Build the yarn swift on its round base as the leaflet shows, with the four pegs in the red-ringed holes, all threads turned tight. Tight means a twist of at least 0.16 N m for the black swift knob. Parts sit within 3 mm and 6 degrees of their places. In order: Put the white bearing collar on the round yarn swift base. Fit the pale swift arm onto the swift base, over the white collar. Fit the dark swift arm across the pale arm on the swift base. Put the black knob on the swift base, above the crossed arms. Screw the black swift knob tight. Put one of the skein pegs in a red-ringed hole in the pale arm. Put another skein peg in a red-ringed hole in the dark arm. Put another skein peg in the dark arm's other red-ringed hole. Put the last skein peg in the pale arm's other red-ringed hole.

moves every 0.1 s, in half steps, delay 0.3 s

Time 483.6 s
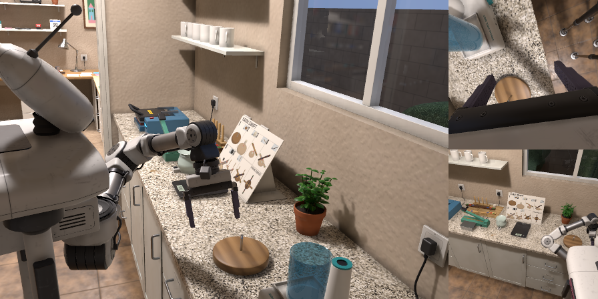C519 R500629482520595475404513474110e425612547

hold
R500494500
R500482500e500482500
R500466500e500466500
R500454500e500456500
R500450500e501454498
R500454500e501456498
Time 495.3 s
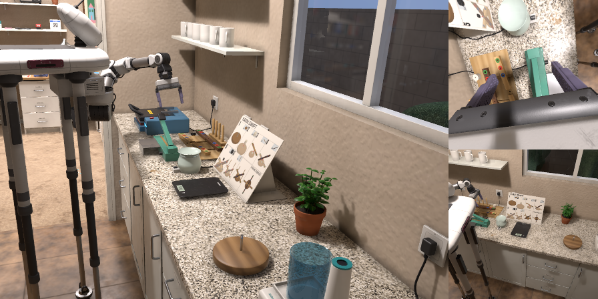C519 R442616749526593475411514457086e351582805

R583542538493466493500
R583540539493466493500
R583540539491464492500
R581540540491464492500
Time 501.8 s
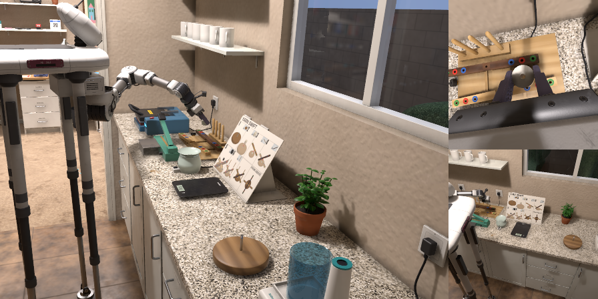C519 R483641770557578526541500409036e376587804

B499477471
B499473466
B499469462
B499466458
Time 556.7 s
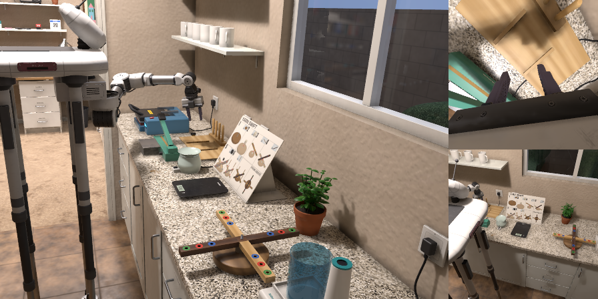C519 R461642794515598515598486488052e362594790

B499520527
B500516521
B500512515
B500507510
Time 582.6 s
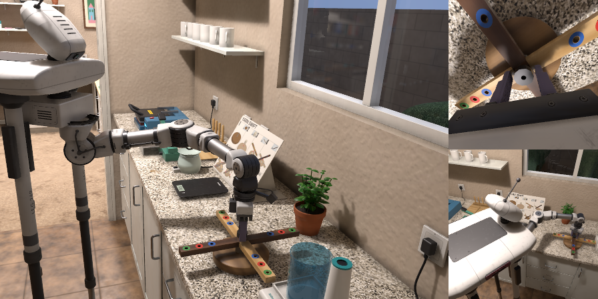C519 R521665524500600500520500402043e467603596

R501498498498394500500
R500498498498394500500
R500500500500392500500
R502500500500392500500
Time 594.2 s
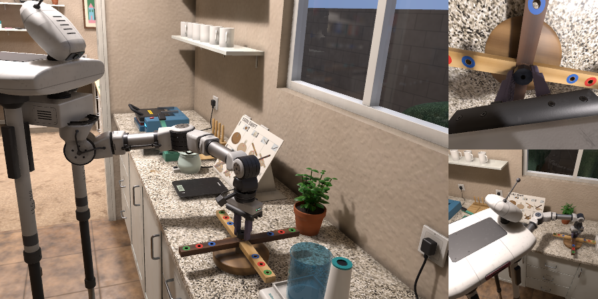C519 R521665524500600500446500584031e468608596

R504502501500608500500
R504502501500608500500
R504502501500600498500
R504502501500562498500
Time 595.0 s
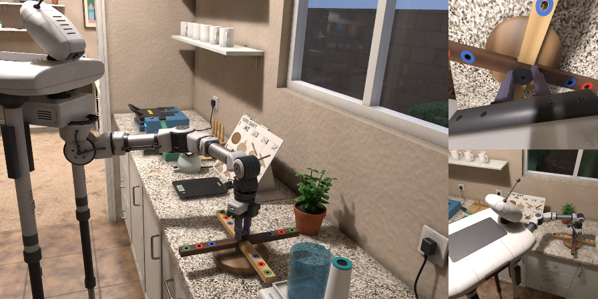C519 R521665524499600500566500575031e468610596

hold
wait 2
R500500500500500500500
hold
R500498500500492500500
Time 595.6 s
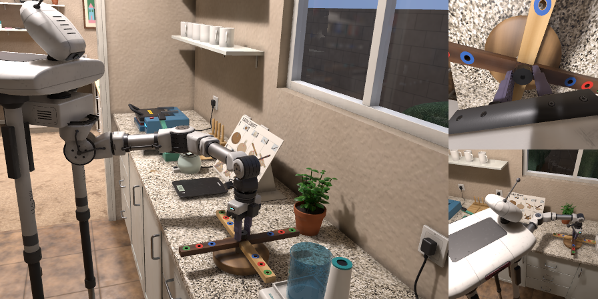C519 R522666524500600500566500575043e468610596

R500500500500454500500
R500500500500416500500
R500500500500396500500
R500500502500392500500
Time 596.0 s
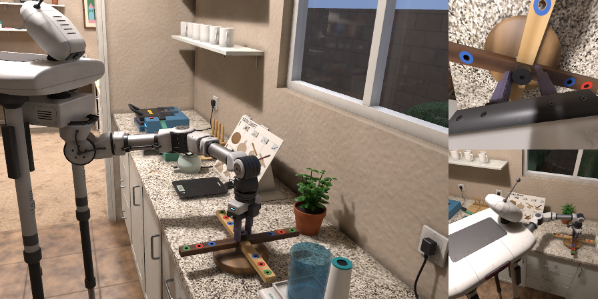C519 R522665524500600500561500579043e468609596

R500500502500392500500
R500500502500392500500
R500500500500394500500
R500500500500394500500e500502500
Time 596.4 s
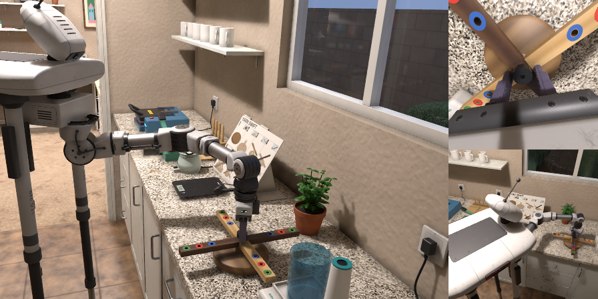C519 R522665524500600500489500599043e468608596

R500500500500392500500
R498500500500392500500
R498500500500392500500
R500500500500392500500
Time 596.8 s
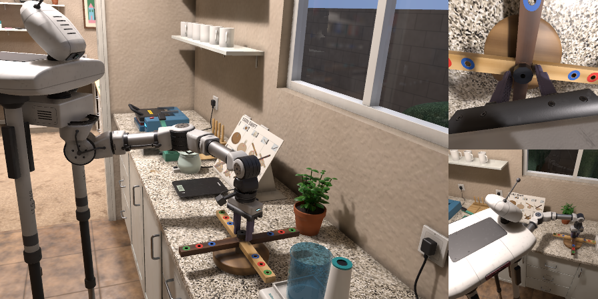C519 R522665524500600500421500561043e468608596

R500500500500392500500
R498500500500394500500
R498500500500394500500
R500500498500392500500
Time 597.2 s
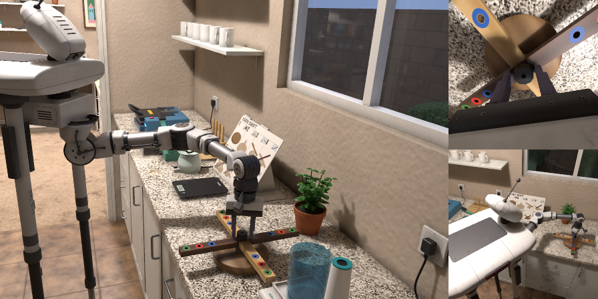C519 R522665524500600501401500484043e468606596

R500500498500392498500
R500500500500392498500
R500500500500392500500
R500500498500392500500
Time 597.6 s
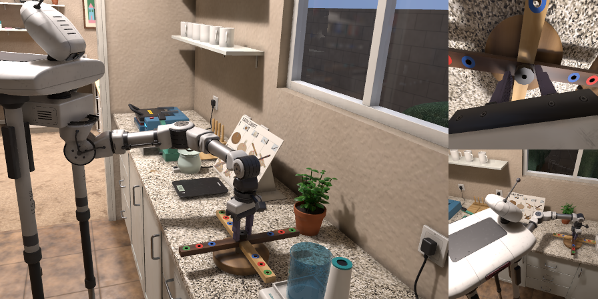C519 R521665524500600500443500418043e468605596

R500500498500392500500e500498498
R500500500500394500500
R502500500500394500500
R502500500500392500500
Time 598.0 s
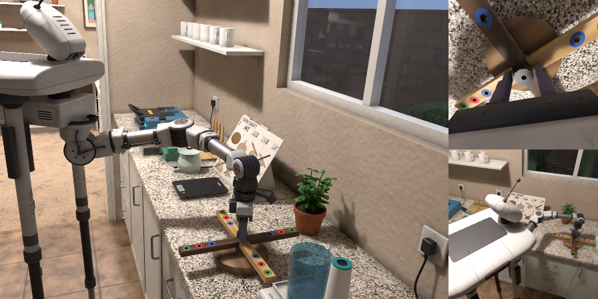C519 R521665524500600500520500402043e467603596

R500500498498392500500
R500500500500392500500
R500500502500392500500
R501498498500400500500
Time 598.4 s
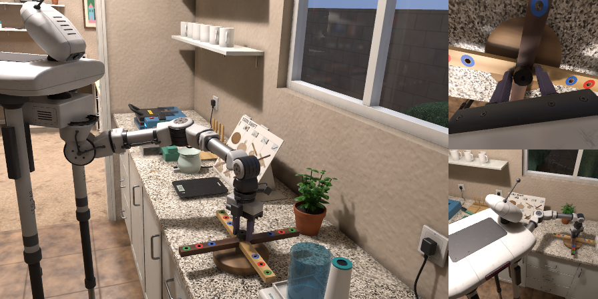C519 R522666524500600500585500447043e467602596

R502498500500438500500
R500500500500478500500
hold
R500500500500500500460
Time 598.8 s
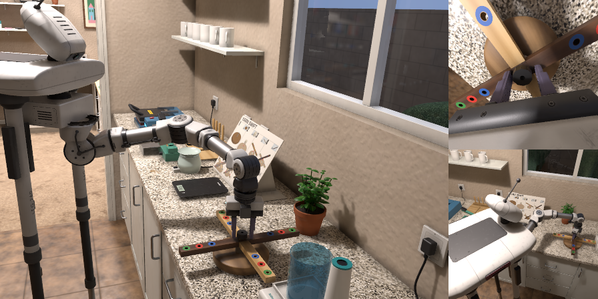C519 R522665524500600500598500518043e467599595

R500500500500500500460
R500500500500500500460
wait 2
R502500500500500500467
R502500501500508500500
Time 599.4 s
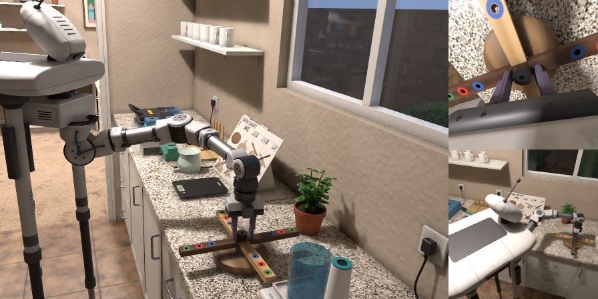C519 R522665524500600500597500523039e467599595

R502500501500546498500
R502500501500586500500
R502500501500604500500
R502500501500608498500
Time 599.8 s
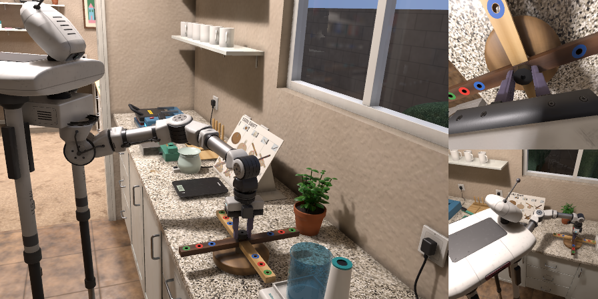C519 R521665524500600500599500516031e467600595

R502502501500608498500
R502502501500608500500
R502502501500608500500
R502502501500608498500
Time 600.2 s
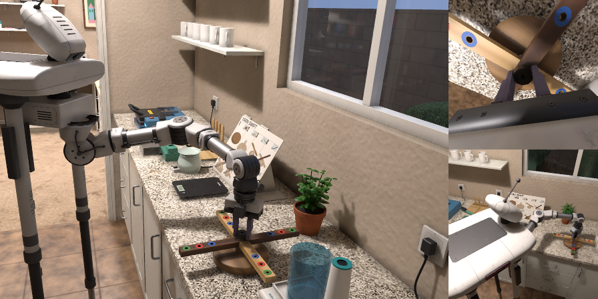C519 R521665524500600500582500443031e467602596

R502502501500608500500
R502502501500608500500
R503502503500606498500
R503502503500606500500
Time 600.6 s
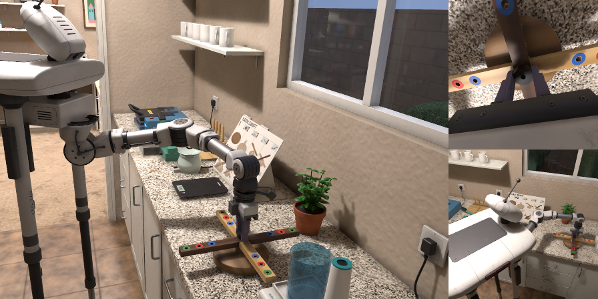C519 R521665524500600500515500401031e467604596

R503502503500608500500
R503502503500608500500
R503502503500608500500
R503502503500608500500
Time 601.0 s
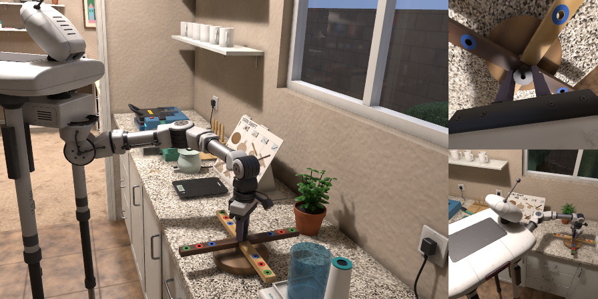C519 R521665524500600500440500420031e468605596

R503502503500608500500
R503502503500606500500
R503502503500606500500
R503502503500608500500
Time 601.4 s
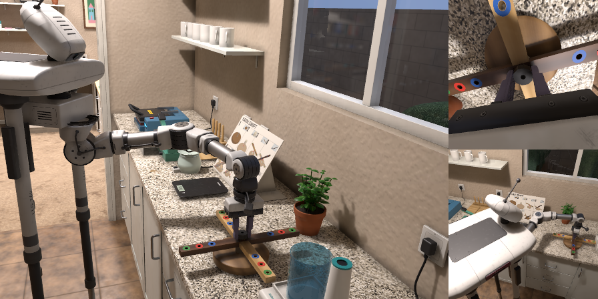C519 R521665524500600500401500489031e468607596

R504502501500608500500
R504502501500608500500
R504502501500608500500
R504502501500606500500
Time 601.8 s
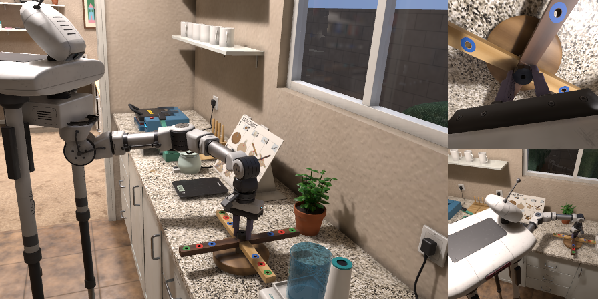C519 R521665524500600500423500564031e468608596

R504502501500606500500
R502502501500608500500
R502502501500608500500
R502502501500600500500
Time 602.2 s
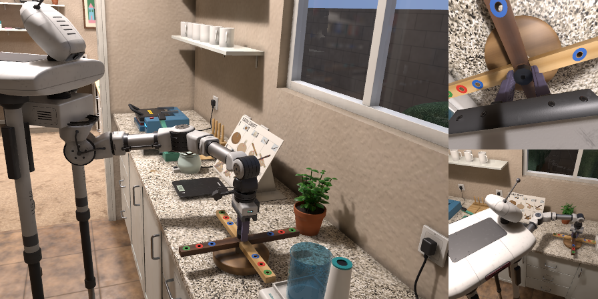C519 R521666524500600500493500600031e468609596

R502502501500562500500
R502502501500522500500
hold
hold
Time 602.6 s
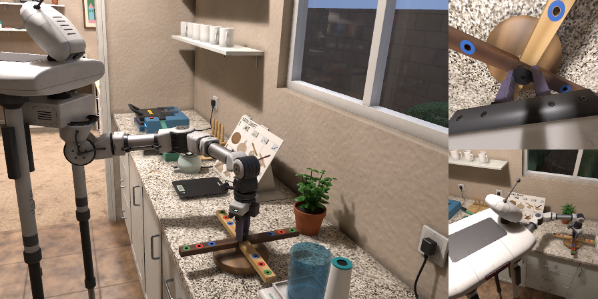C519 R521666524500600500562500578031e468610596

R502502501500500500512
hold
hold
hold
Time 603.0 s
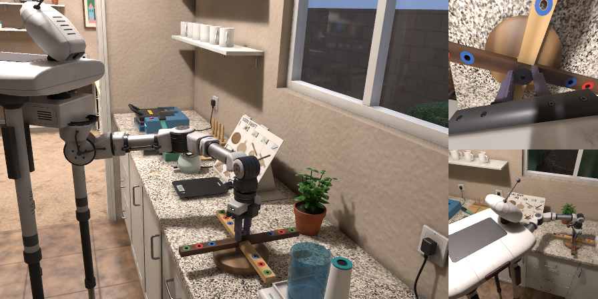C519 R521666524500600500566500575031e468610596

R500500500500492500500
R500500500500454500500
R502500500500414500500
R502500501500396500500
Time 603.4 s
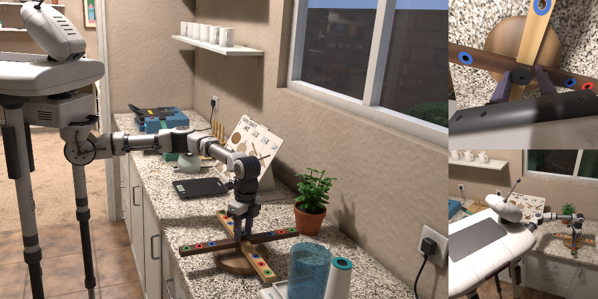C519 R522666524500600500564500577043e468610596

R500500502500394500500
R499500502500392500500
R498500500500392500500
R500500500500392500500
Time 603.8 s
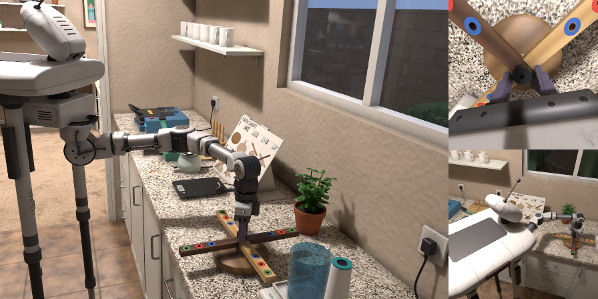C519 R522666524500600500499500600043e468609596

R500500500500392500500e501502498
R500498500500392500500
R500500500500394500500
R498500500500394500500
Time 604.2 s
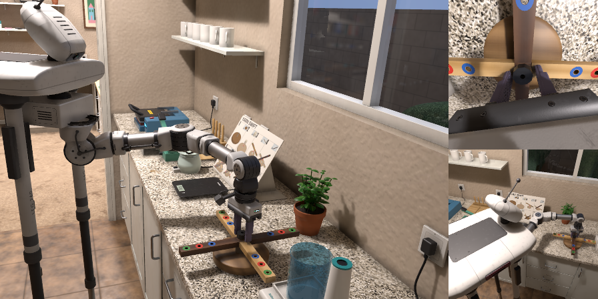C519 R522666524500600500426500568043e468608596

R498500500500392500500
R500500500500392500500
R500500500500392500500
R498500500500392500500
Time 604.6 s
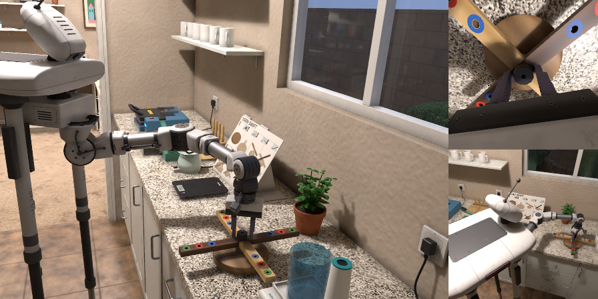C519 R522666524500600500400500494043e468607596

R498500500500392500500
R500500498500394500500
R501500498500394498500
R500500498500392498500
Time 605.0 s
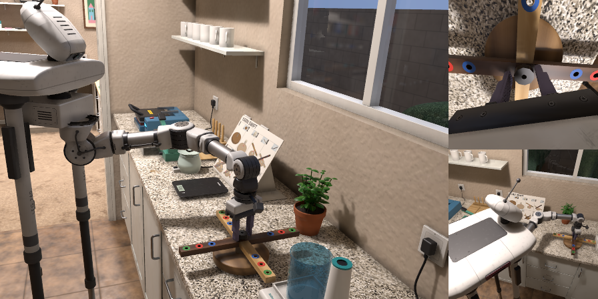C519 R521666524500600500436500424043e468605596

R500500500500392500500e500500500
R500500500500392500500
R500500500500392500500
R500500498500392500500
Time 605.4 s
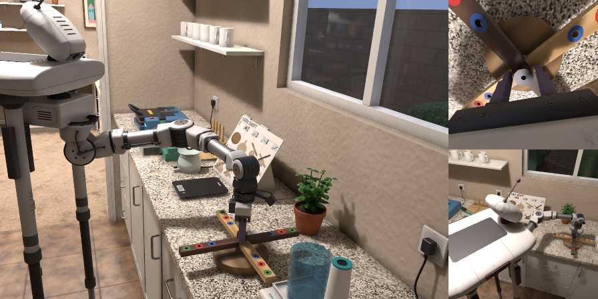C519 R521666524500600500510500401043e468604596

R500500498498392500500
R502500500500394500500
R502498501500394500500
R500498500500392500500
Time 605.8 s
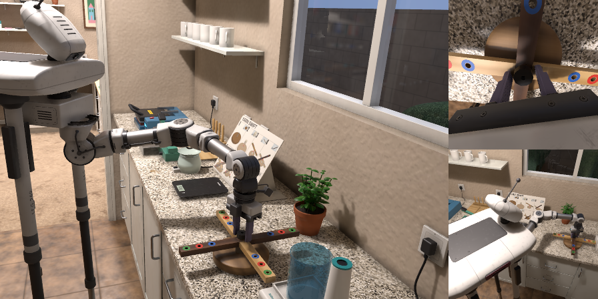C519 R521666524500600500579500439043e467603596

R500500500500400500500
R501500498500438500500
R502500500500478500500
hold
